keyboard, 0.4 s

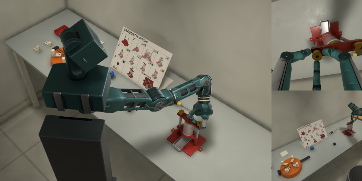R 314 1322 998, 0 100 0, -8 0 100, 35, tips 0 -26 152, 22 13 152, -22 13 152. Base. Camera 1537, -1 73 68, 100 1 0

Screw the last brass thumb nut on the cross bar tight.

> a1 f1 w1 q43 thumb 0 1 0
